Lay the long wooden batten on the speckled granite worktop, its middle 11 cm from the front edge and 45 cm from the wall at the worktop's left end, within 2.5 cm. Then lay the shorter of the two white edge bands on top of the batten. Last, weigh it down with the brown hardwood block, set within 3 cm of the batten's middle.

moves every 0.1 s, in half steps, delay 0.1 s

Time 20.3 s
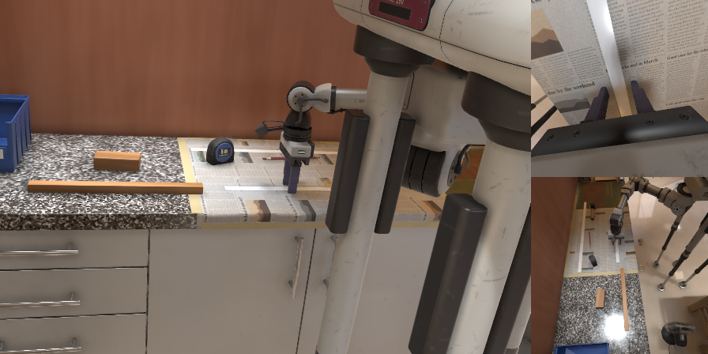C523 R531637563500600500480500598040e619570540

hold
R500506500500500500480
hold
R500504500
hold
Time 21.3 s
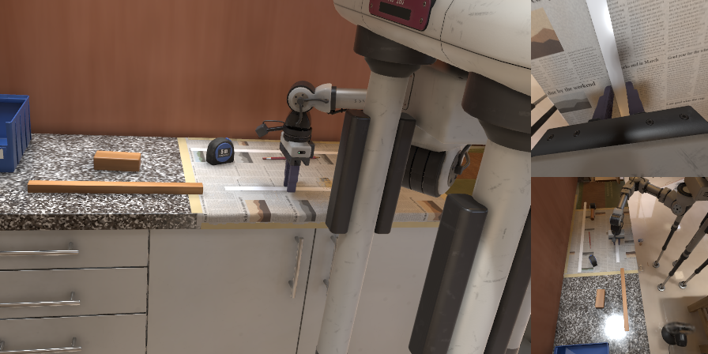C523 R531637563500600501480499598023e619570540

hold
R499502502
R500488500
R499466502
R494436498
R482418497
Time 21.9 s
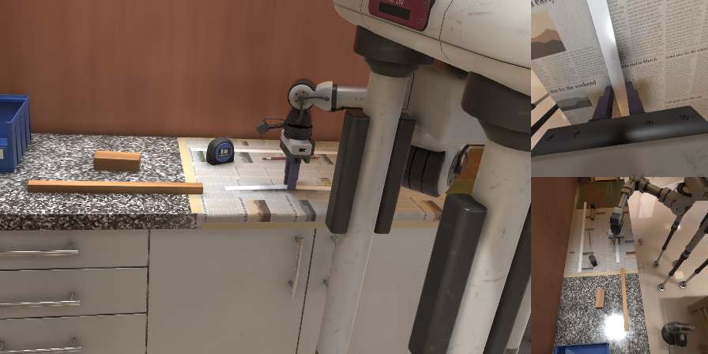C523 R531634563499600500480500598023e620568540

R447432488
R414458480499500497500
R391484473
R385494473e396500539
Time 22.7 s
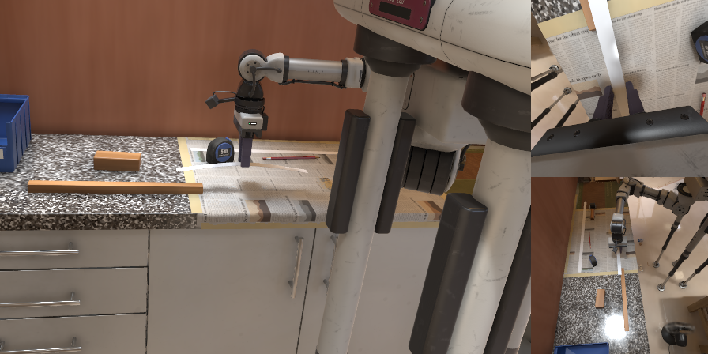C523 R498620554501600500480500598023e589561550

R383498472
R383498472500500500500
R383498472
R383498472
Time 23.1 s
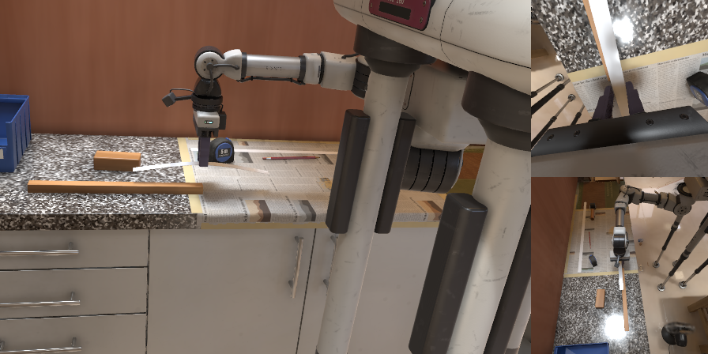C523 R474620548500600500481500598023e566561550

R383498472
R382500474501502503500
R384500475
R391498474
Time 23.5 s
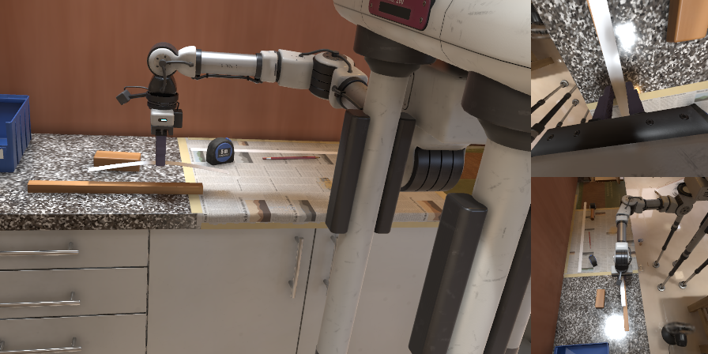C523 R451620541501600500481501598023e542562545

R416498480
R443498489
R473500498
R490500499
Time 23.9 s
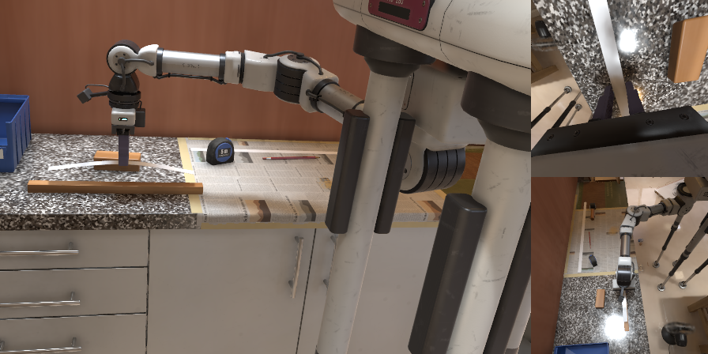C523 R433620536500600500482500598023e525563536

hold
hold
hold
hold
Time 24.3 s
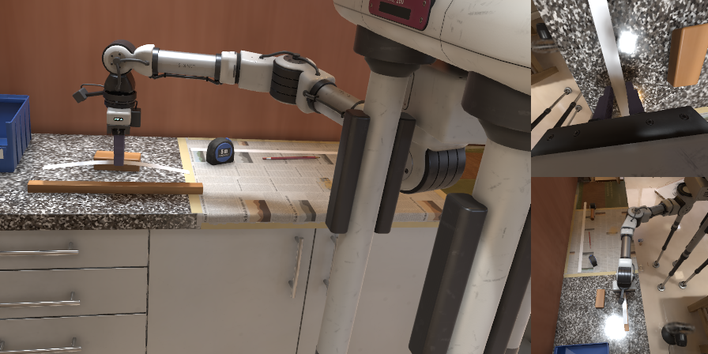C523 R432620536500600500482500598023e524563535

hold
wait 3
R501510498
R501520496
R502534494
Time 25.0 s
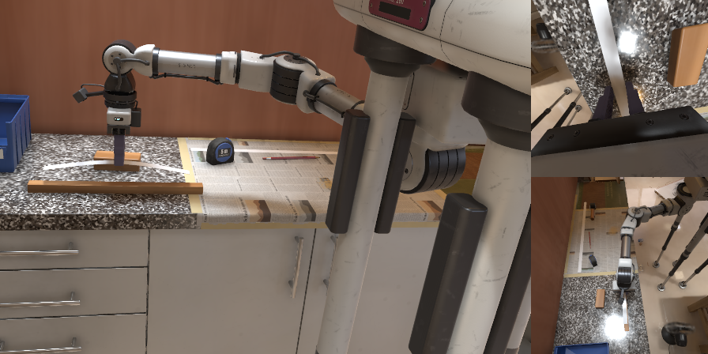C523 R432620536500600500482500598023e524563535

R500542494
R499544496
R500536500
R500526500
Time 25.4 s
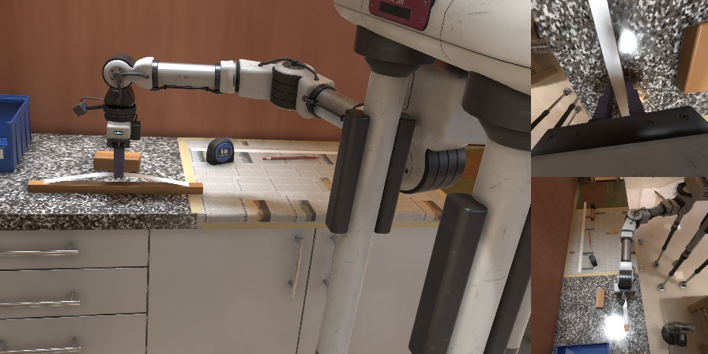C523 R432628535500600500482500598023e524567536

R500518500500500500511
hold
hold
R500500500
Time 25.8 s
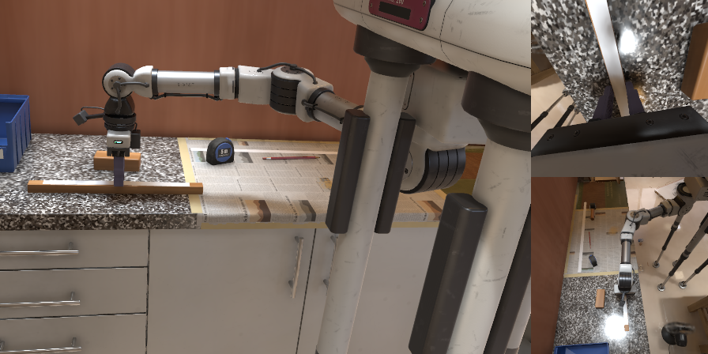C523 R432632535500600500482500598023e524569536

hold
hold
R500484500
R498466506499500502509
R494452534500502508500
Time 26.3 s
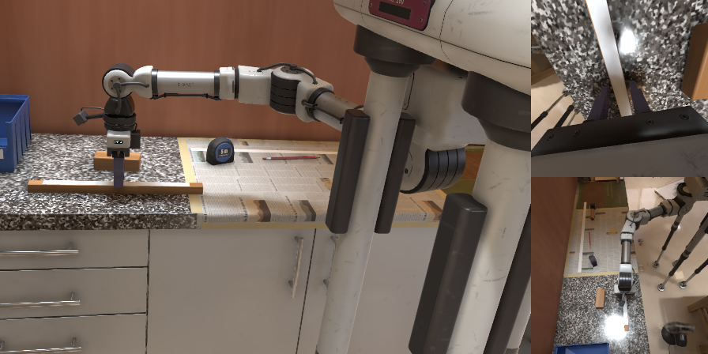C523 R432630535500600500482500598041e524568536

R487454563500504515513
R482468593498506520500
R477484608497506524513
R475494614496506526500
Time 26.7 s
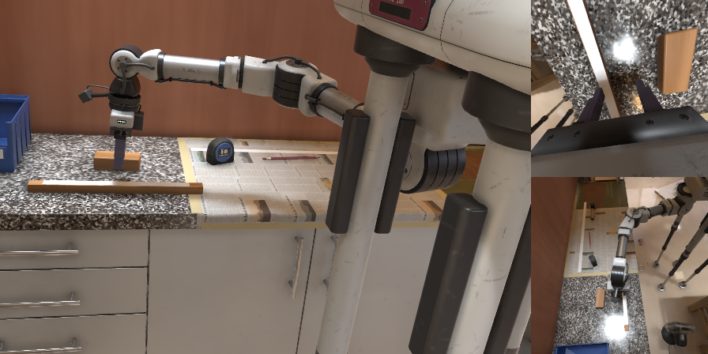C523 R430622546491600499484500599056e526566537

R477496608499506525505
R482496585500504519500
R487496555500502513500
R492498525500502508500
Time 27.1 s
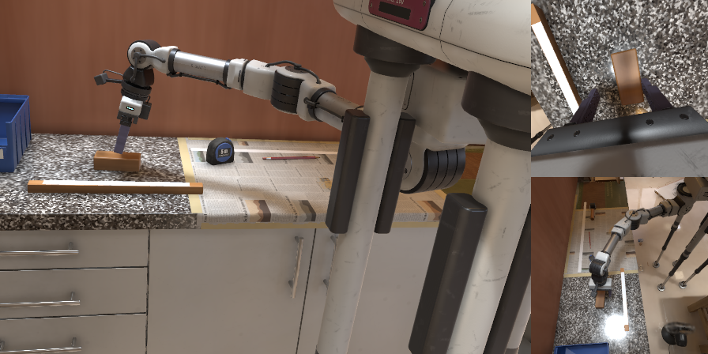C523 R425621567476597497488500599074e525569536

R497500510
hold
hold
hold
R494512498
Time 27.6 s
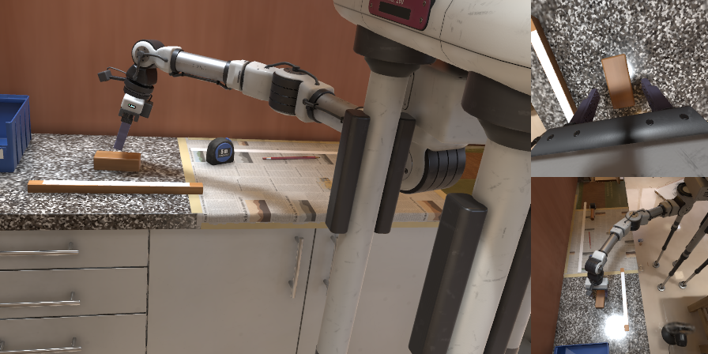C523 R424621570472596497489500599074e524570536

R490528497
R489550495
R493560496
R497556497
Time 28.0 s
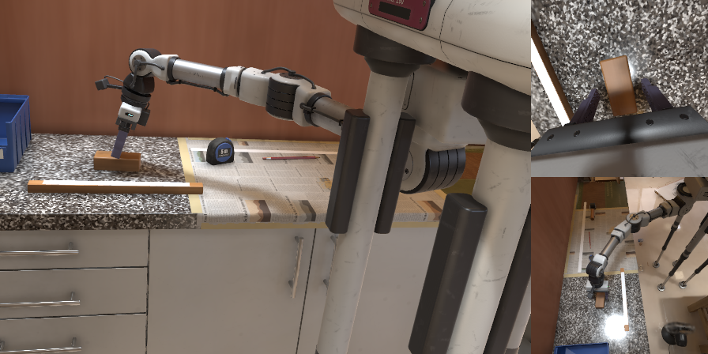C523 R422628569473596497489500599074e523572535

R498538499
R500520500
hold
hold
